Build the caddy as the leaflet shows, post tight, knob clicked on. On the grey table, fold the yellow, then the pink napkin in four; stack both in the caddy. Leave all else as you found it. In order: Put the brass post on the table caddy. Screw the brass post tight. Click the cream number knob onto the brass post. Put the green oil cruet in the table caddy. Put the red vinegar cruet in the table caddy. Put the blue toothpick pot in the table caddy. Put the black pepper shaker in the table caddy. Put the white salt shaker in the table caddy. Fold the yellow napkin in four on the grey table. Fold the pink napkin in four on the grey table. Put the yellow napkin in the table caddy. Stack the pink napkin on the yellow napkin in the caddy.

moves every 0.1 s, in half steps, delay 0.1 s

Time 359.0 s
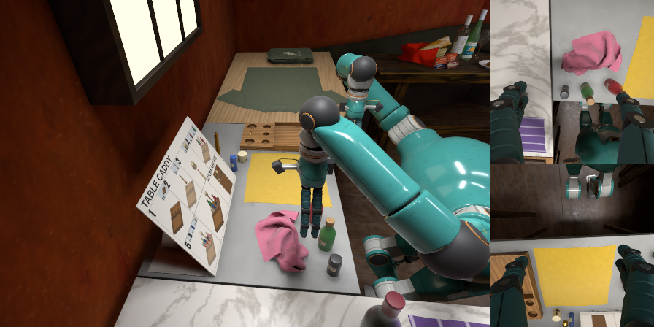C538 R579634452499600500489500401126t500425646i512574647m488574647e593600522 L528623363499600500510501599126t500575645i512426647m488426647e574599317

hold
L500502500
R500502500e502496501 Le501496498
Re502492504 Le501492496
Re502486504 Le502486494
Re503484505 Le504482493
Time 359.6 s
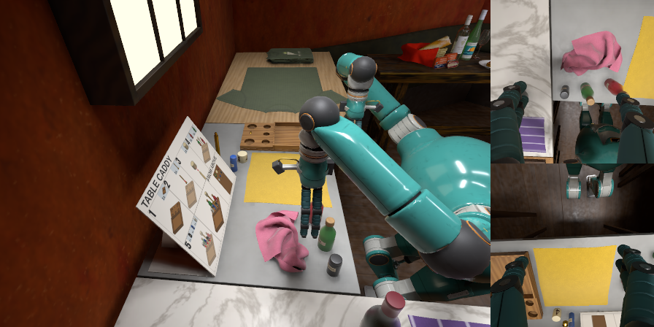C538 R579634452499600500489500401126t500425646i512574647m488574647e593599522 L528623363499600499510501599126t500575645i512426647m488426647e574598316

Re505480507 L498504499e505480491
Re505478507 Le506478490
Re505474507 Le506474490
Re505474507 Le505472491
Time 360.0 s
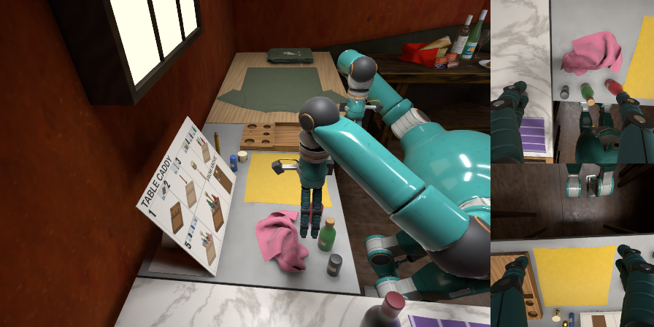C538 R579634452499600500489500401126t500425646i512574647m488574647e594594523 L527623363499600499510501599126t500575645i512426647m488426647e575594315

Re505472507 Le505472491
Re503472505 Le505470491
Re505470504 Le507470492
Re505472504 L500500500e505472494
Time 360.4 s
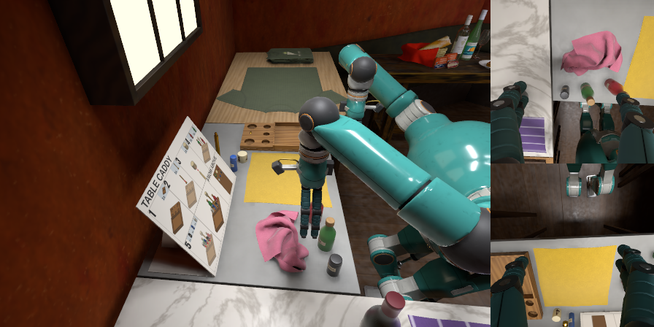C538 R579634452499600500489500401126t500425646i512574647m488574647e595588524 L528623363499600499510501599126t500575645i512426647m488426647e577587313

Re503474503 Le505472494
Re502474504 Le505474494
Re502478501 Le504476495
R500500500e502482501 L500498500e503480497
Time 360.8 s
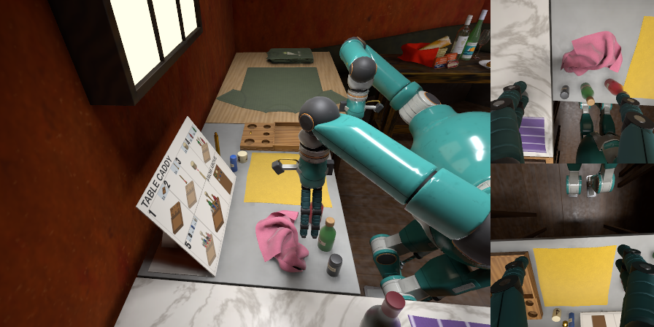C538 R579634452499600500489500401126t500425646i512574647m488574647e596582525 L528623363499600499510501599126t500575645i512426647m488426647e578581311

R500498500e502484501 Le503484497
Re502488501
hold
hold
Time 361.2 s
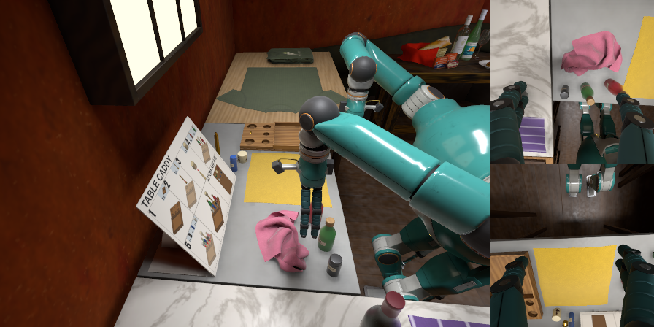C538 R579634452499600500489500401126t500425646i512574647m488574647e596579525 L528623363499600499510501599126t500575645i512426647m488426647e578577311

hold
hold
hold
hold
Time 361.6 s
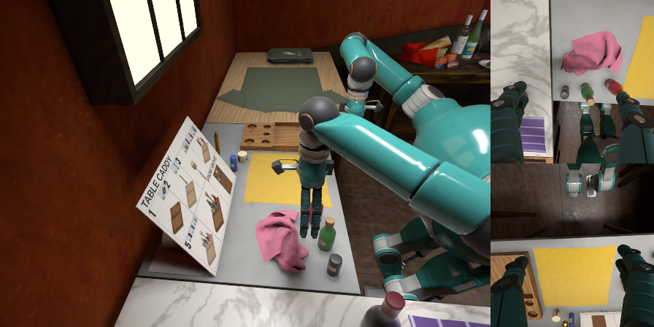C538 R579634452499600500489500401126t500425646i512574647m488574647e596579525 L528623363499600499510501599126t500575645i512426647m488426647e578577311

hold
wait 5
R483498504500498500500t500508500i500492500m500492500 L500496482500494500500
R461498511500496500500t500512500i500488500m500488500 L500492457500488500500
R439498519500494500500t500511500i500489500m500489500 L498486429500482500500
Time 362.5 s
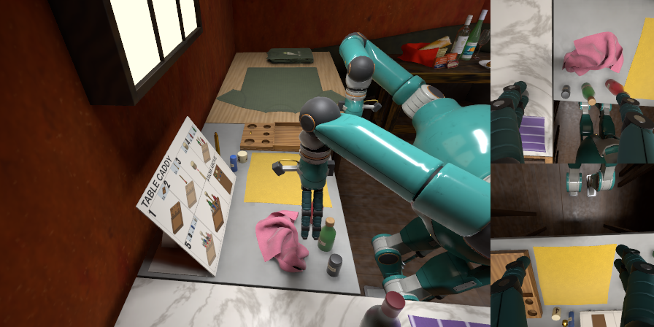C538 R576633453499600500490500401121t500430646i512568647m488568647e596579525 L528622360499600499507501600126t500575645i512426647m488426647e579578310

R420496526500492500500t500508499i500490499m500490499 L498482408500478500500
R409496529500490500500t500507500i500489500m500489500e487512494 L498480398500474500500
R403496530500488500500t500506500i500489500m500489500e484508488 L498480395500472500500
R401494528499488502500t500506500i500488500m500488500 L500480394500474500500
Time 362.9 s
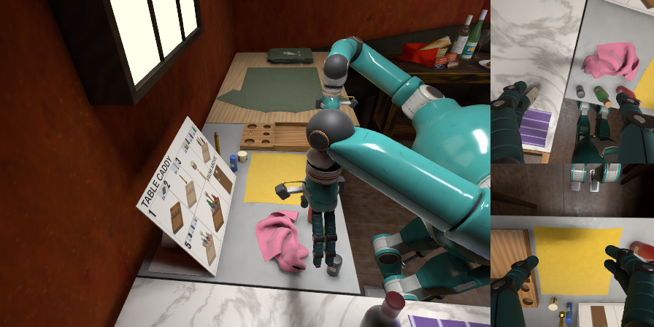C538 R558633459500600500496500400095t500442646i512554647m488554647e594583525 L527618341499600500490500599126t500575645i512426647m488426647e585580302

R402496531499488502500t500507500i500489500m500489500 L500480394500474500500
R402496531502488501500t500508500i500489500m500489500 L497482397498474499500
R402494531502488501500t500508500i500488500m500488500 L497484402498476499500e520502486
R401496528500490503500t500509500i500488500m500488500 L499486422500480500500
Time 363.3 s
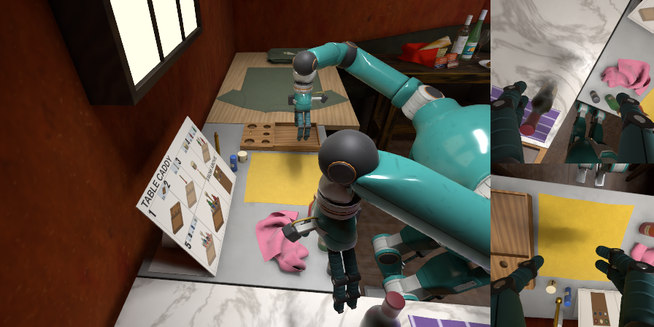C538 R537632466500600500505500400073t500450646i512541647m488541647e588586521 L527614318500600500471500596126t500575645i512426647m488426647e592583295

R403496530500490503500t500509500i500488500m500488500e466508457 L501488448500486500500
R406496529502488501500t500509500i500488500m500488500e464506447 L499494473
R411496526502490501500t500511500i500494500m500494500e468504443
R430498519500492503500t500512500i500494500m500494500
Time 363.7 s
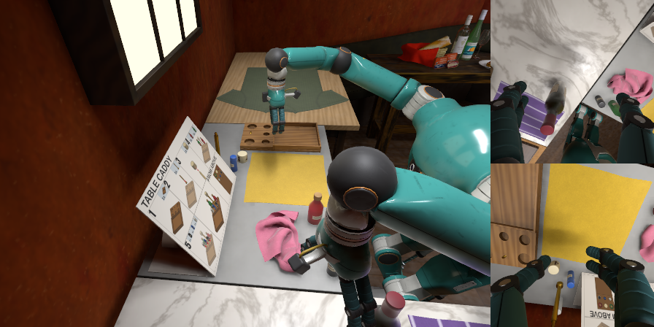C538 R516631473501600500513500401048t500461646i512526647m488526647e580588511 L527612308500600501463500593126t500575645i512426647m488426647e594583294

R451496513500494503500t500512500
R475498507t500503499i500496499m500496499
Rt500511496i500490497m500490497 L500500500500498500500
Rt500503499i500498499m500498499
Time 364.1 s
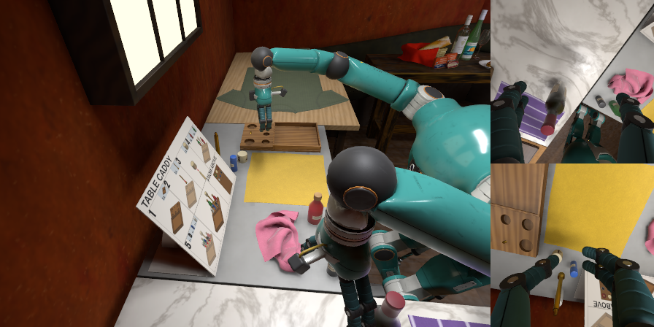C538 R508630476500600500517500401032t500472645i512522646m488522646e575589502 L527612308500600500463500593126t500575645i512426647m488426647e594583294

Rt500511497i500494498m500494498 L500500500500500500500
Rt500500502i500505502m500505502 B501500500
Rt500502500i500499500m500499500 B508497503
Rt500497502i500505501m500505501 B522492507
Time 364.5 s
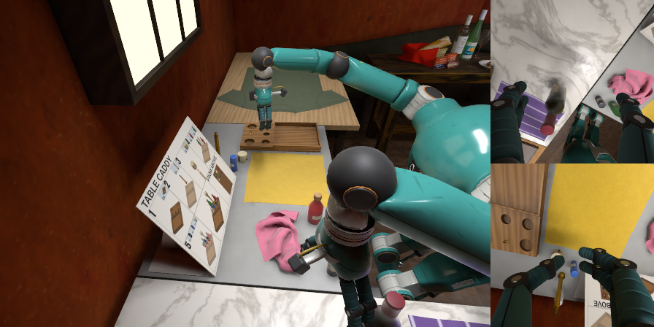C538 R508630475500600500517500401022t500479644i512519646m488519646e575589503 L527612308500600500462500593126t500575645i512426647m488426647e594583294

Rt500498501 B536487511
Ri500503501m500503501 B547484514
B552482515
B550483515
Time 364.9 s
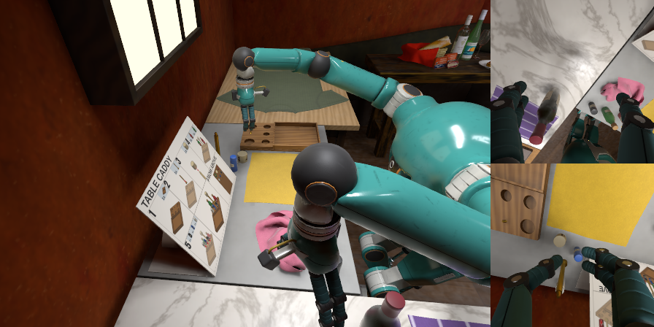C538 R486631478500600500521500402027t500477645i512522647m488522647e553589508 L512613311500600500458500591126t500575645i512426647m488426647e580583300

B543485513
B531489510
B516494505
hold
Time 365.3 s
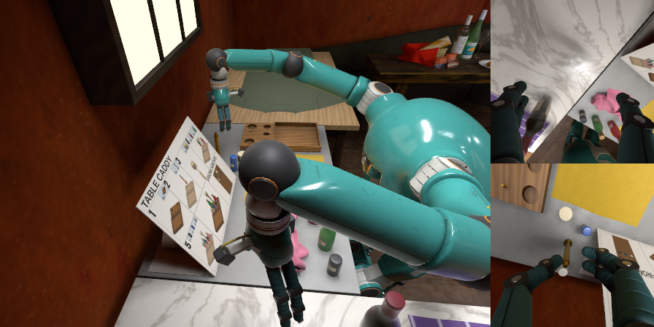C538 R470631479500600500524500403028t500477645i512522647m488522647e538589510 L501613313501600500456500590126t500575645i512426647m488426647e570583303

hold
hold
hold
hold
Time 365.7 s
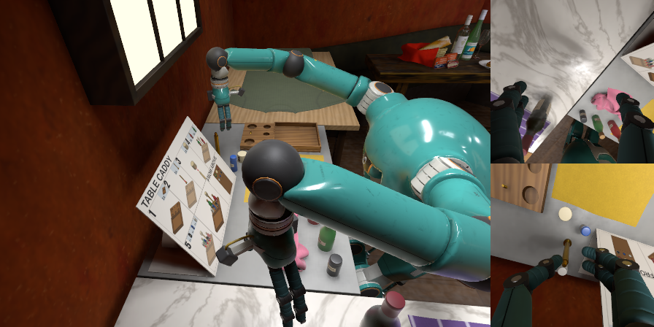C538 R472630479500600500524500403028t500477645i512522647m488522647e537589511 L503612313500600500456500590126t500575645i512426647m488426647e570583304

hold
hold
R482500506
R461502511
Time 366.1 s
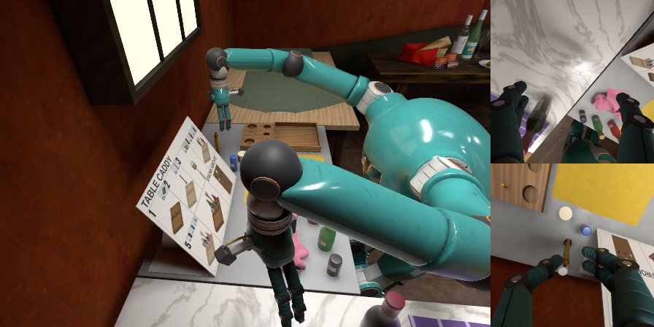C538 R471630479500600500524500403028t500477645i512522647m488522647e537589511 L502612313500600500456500590126t500575645i512426647m488426647e570583304

R455502512
R460502510
R475500507
hold
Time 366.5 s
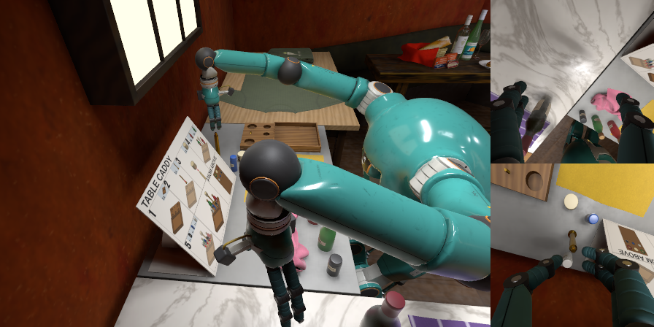C538 R462631482500600500524500403028t500477645i512522647m488522647e533591499 L502612313500600500456500590126t500575645i512426647m488426647e570583304

hold
hold
R503520503t500503500i500497500m500497500
R507540504t500504499i500497499m500497499
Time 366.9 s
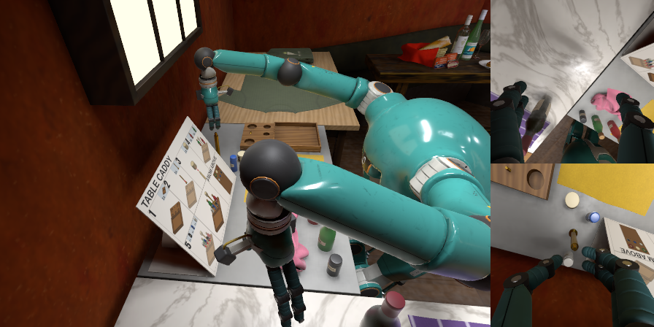C538 R462631482500600500524500403027t500477645i512522647m488522647e532591497 L502612313500600500456500590126t500575645i512426647m488426647e570583304

R506556505t500502500i500498500m500498500
R503558503t500504499i500496499m500496499
R500556500t500499500i500501500m500501500
R500546500t500499500i500500501m500500501
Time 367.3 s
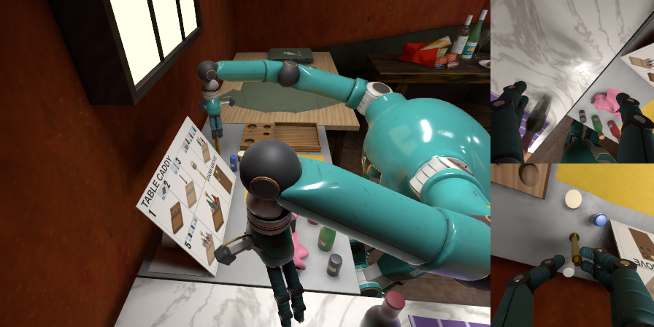C538 R463643483500600501524501403020t500481645i512518646m488518646e533596505 L502612313500600500456500590126t500575645i512426647m488426647e570583304

R501528498t500499501i500501501m500501501e499506507
hold
R500500500
Rt500504500i500495500m500495500
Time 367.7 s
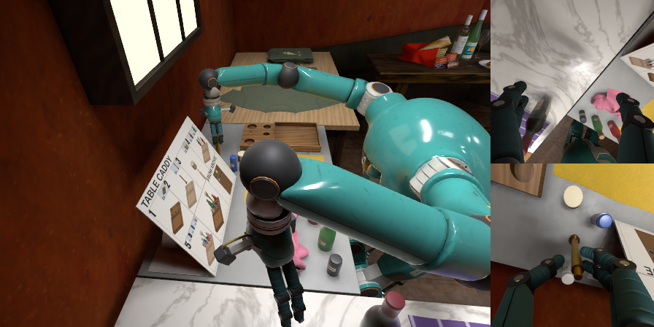C538 R463648482500600500524500403022t500480646i512519647m488519647e533598507 L502612313500600500456500590126t500575645i512426647m488426647e570583304

Rt500505500i500494500m500494500
Rt500505500i500494500m500494500
Rt500505500i500494500m500494500
Rt500505500i500494500m500494500
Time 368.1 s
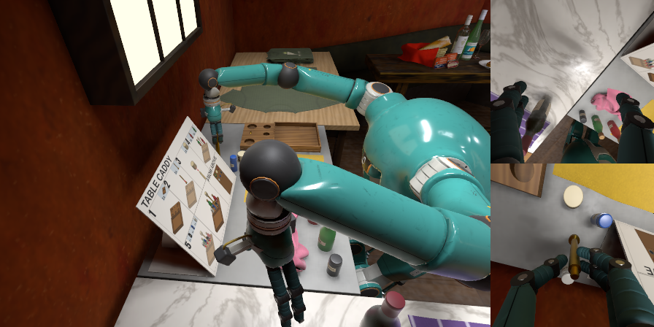C538 R463648482500600500524500403011t500485646i512514647m488514647e533598507 L502612313500600500456500590126t500575645i512426647m488426647e570583304

Rt500505500i500494500m500493500
Rt500503498i500497498m500496498
Rt500509495i500493496m500492496
Rt500515492i500489494m500489494
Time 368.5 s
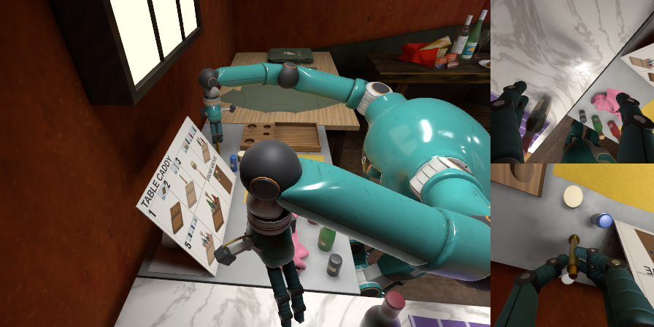C538 R463648483500600500524500403006t500487645i512510647m488511647e533598507 L502612313500600500456500590126t500575645i512426647m488426647e570583304

Rt500516492i500489495m500487494
Rt500515493
hold
hold
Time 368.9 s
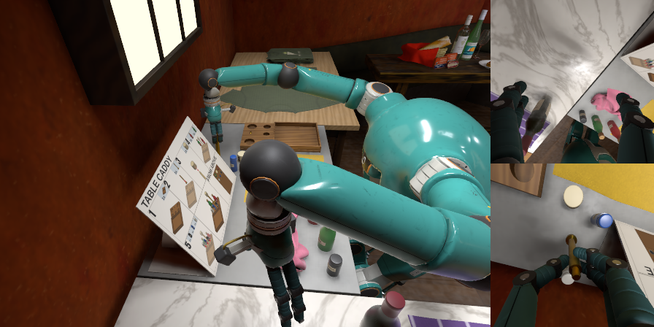C538 R463648483500600500524500403004t500489645i512509646m488510647e533598507 L502612313500600500456500590126t500575645i512426647m488426647e570583304

R502480501498498499500
R503462505498496499500
R514460520500484500500
R524466537500470500500
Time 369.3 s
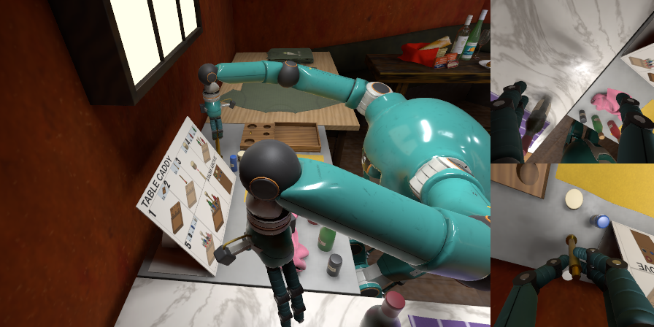C538 R463643483500600500527500404004t500489645i512509646m488510647e533597507 L502612313500600500456500590126t500575645i512426647m488426647e570583304

R530470547499464502500
R532472549497462500500
R533476550498462499500
R535480549498462499500
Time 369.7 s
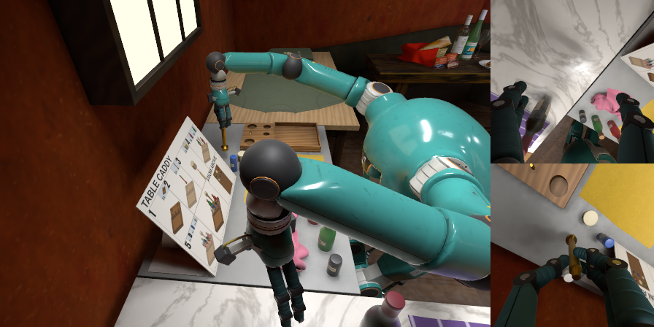C538 R470637493500600499551499414004t500489645i512509646m488510647e538594518 L502612313500600500456500590126t500575645i512426647m488426647e570583304

R535488551498462499500e531492550
R535494554498462499500e533494550
R535498554500462500500e538498551
R536500553498462499500
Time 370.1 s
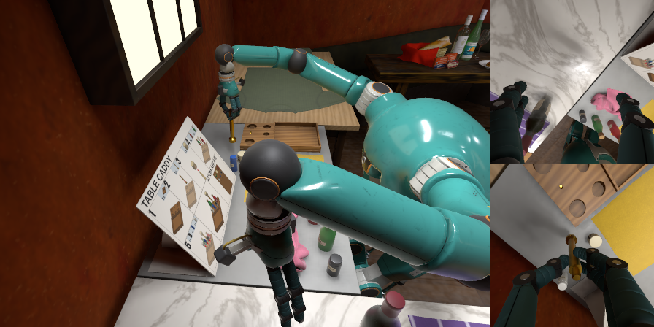C538 R478635505501600498574498432004t500489645i512509646m488510647e545592529 L502612313500600500456500590126t500575645i512426647m488426647e570583304

R536500553498462499500
R536498553498462499500
R535498554501460498500
R535500554501462498500
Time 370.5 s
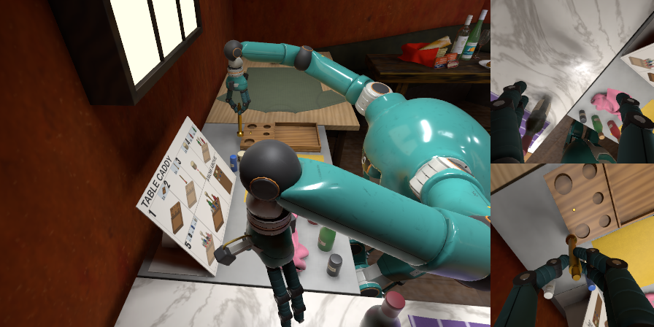C538 R487635518502600499592497460004t500489645i512509646m488510647e554593541 L502612313500600500456500590126t500575645i512426647m488426647e570583304

R535500551498462499500
R535500549498464499500
R527498539498472499500
R519500527501480498500
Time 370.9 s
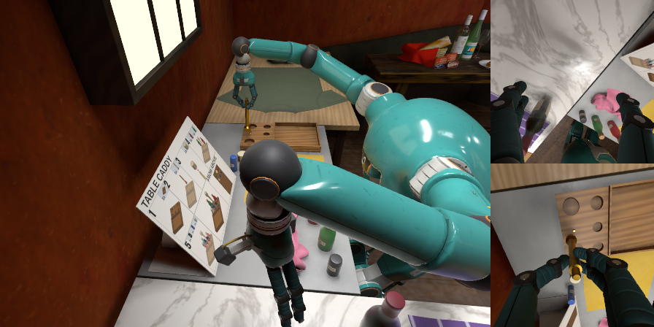C538 R493635527504600499598496483004t500489645i512509646m488510647e560594547 L502612313500600500456500590126t500575645i512426647m488426647e570583304

R509500514501490498500
Re507492501
hold
hold
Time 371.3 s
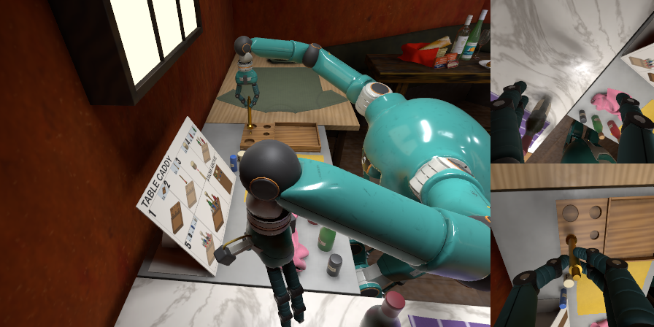C538 R495635530504600499599496489004t500489645i512509646m488510647e563594548 L502613313500600500456500590126t500575645i512426647m488426647e570583304

R500500500500500500500
R499504502
R500508500
R502510501
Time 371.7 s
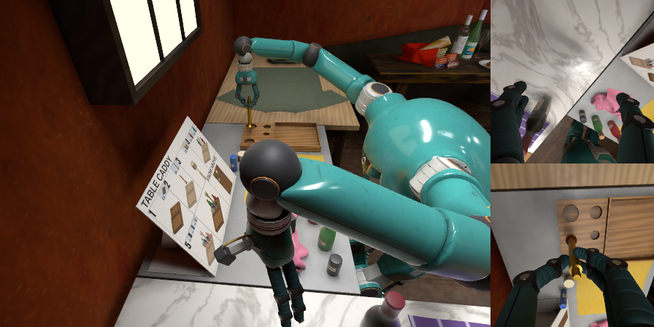C538 R495635530504600499599496489004t500489645i512509646m488510647e563593548 L502612313500600500456500590126t500575645i512426647m488426647e570583304

R502510501
R502510501500500497500
R502512501
R500512500
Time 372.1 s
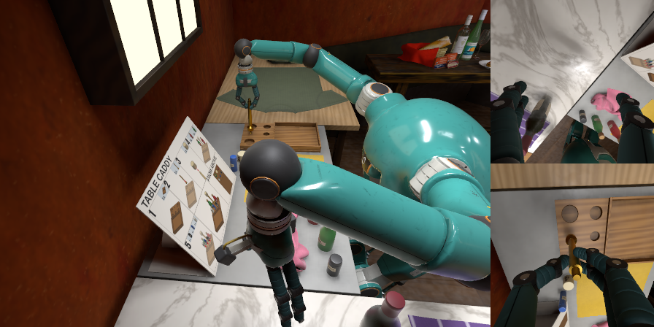C538 R495638530505600499599495489004t500489645i512509646m488510647e563594549 L502612313500600500456500590126t500575645i512426647m488426647e570583304

R500510500
R500510500
R500510500
R500512500
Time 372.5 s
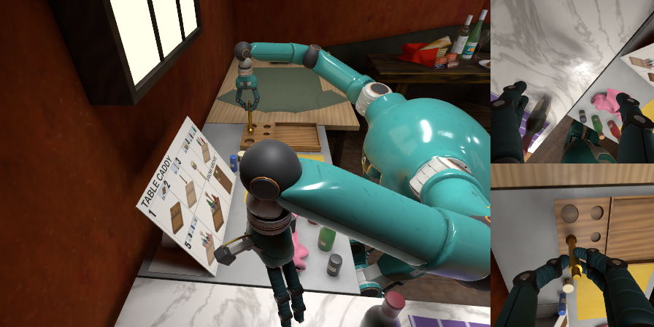C538 R495640530506600499599494489004t500489645i512509646m488510647e563595549 L502612313500600500456500590126t500575645i512426647m488426647e570583304

R500510500t500514494i500490496m500486494
hold
R500500500
hold
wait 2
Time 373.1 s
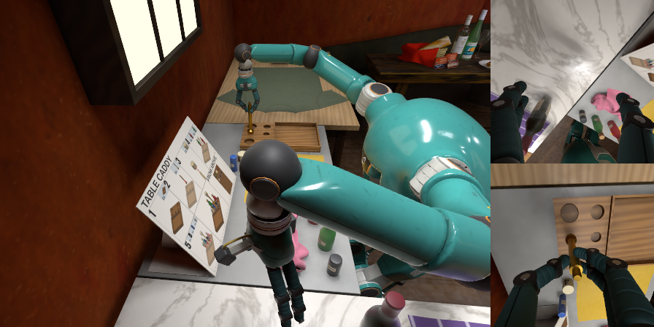C538 R495641530506600499599494489004t500489645i512509646m488510647e563596549 L502612313500600500456500590126t500575645i512426647m488426647e570583304

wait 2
R499500502500500503500
R499500502502500507500
R500500500502500510500
R500500500501500508500
hold
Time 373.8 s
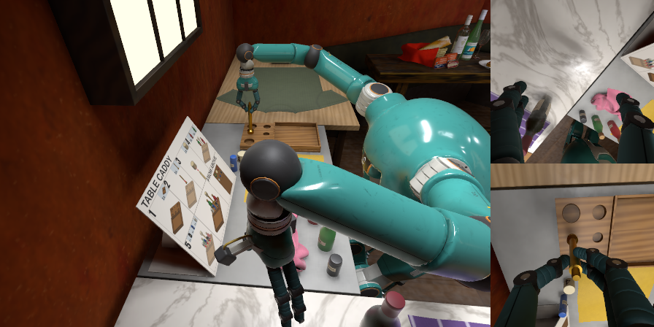C538 R495641530501600500599499489004t500489645i512509646m488511647e565596551 L502612313500600500456500590126t500575645i512426647m488426647e570583304

hold
R499500502500512500500
R499502502500544500500
R499502502500574500500
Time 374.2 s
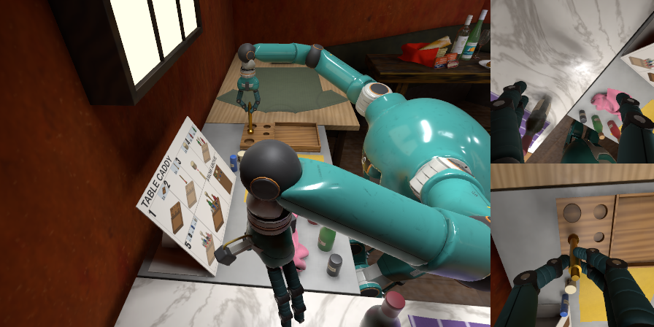C538 R496641530500600500599500486004t500489645i512509646m488511647e566596551 L502612313500600500456500590126t500575645i512426647m488426647e570583304

R500500503500586500500
R500502503500590500500
R500502503500590500500
R500500503500590500500
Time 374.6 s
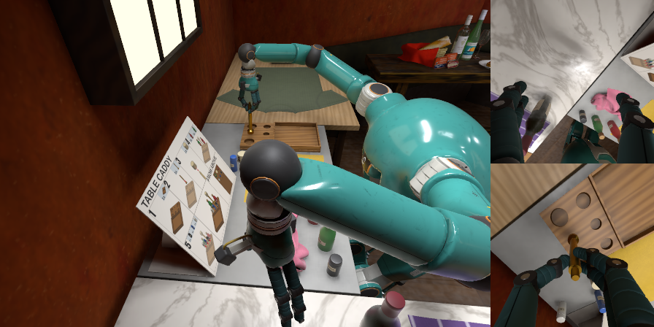C538 R496642530500600500574500433004t500489645i512509646m488511647e566596552 L502612313500600500456500590126t500575645i512426647m488426647e570583304

R500502503501590498500
R500502503501590498500
R500502503500590500500m500485493
R502502501500590500500
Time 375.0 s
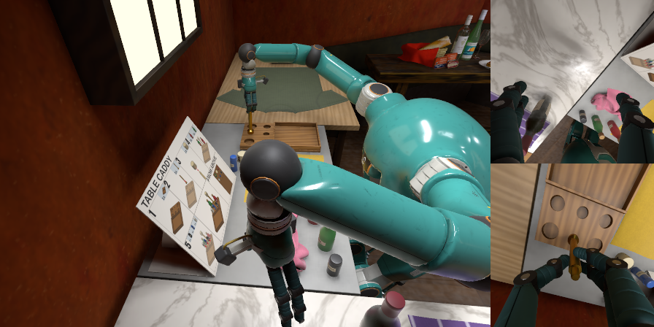C538 R496642530500600500518500402004t500489645i512509646m488511647e566596552 L502612313500600500456500590126t500575645i512426647m488426647e570583304

R502500501500590500500
R502502501501588498500
R502502501501588498500
R500502500500590500500
